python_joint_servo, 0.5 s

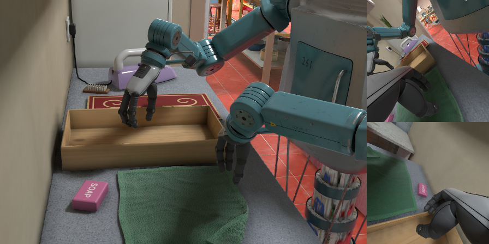R joints 46 30 -35 105 42 -83 14, 530 -154 975, -1 0 -100, 88 47 -1, 39, tips 15 20 124, 21 74 125, 4 75 125. L joints 71 42 -81 106 94 -58 -41, 401 87 932, 0 0 -100, 11 99 0, 39, tips 15 -20 124, 21 -74 125, 4 -74 126. Torso joints 344. Base. Camera 832 801 1404, -37 -84 -40, -92 39 4
right.servo_j([0.810, 0.524, -0.617, 1.833, 0.729, -1.448, 0.248])
right.gripper.move(0.039)
right.move_thumb(0.015, 0.020, 0.124)
right.move_index(0.021, 0.074, 0.125)
right.move_middle(0.004, 0.075, 0.125)
left.servo_j([1.241, 0.742, -1.411, 1.854, 1.645, -1.010, -0.718])
left.gripper.move(0.039)
left.move_thumb(0.015, -0.020, 0.124)
left.move_index(0.021, -0.074, 0.125)
left.move_middle(0.004, -0.074, 0.126)
torso.move(0.344)
base.move(0.000, 0.000, 0.000)

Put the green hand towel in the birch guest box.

right.servo_j([0.976, 0.205, -0.759, 1.411, 0.640, -1.303, 0.149])
right.move_index(0.021, 0.073, 0.125)
left.servo_j([1.231, 0.742, -1.395, 1.794, 1.730, -1.074, -0.903])
left.gripper.move(0.040)
